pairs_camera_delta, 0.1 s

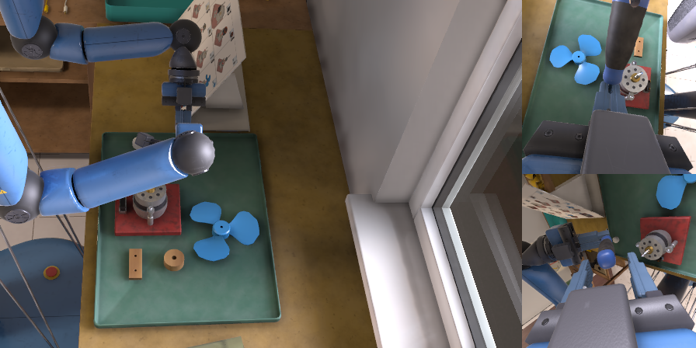R -156 -60 1465, -17 -10 98, -2 99 10, 56. L -175 -81 1592, -3 99 16, -99 -1 -16, 5. Base. Camera 1399, 13 -62 -77

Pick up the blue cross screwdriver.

R: position x=-5 y=-7 z=+37 rotation rx=+0.4 ry=+0.3 rz=-0.2 | L: position x=-1 y=+0 z=+0 rotation rx=+0.1 ry=-0.2 rz=-0.1 grip=-5 | base forward=+0 left=+0 turn_left=+0.0
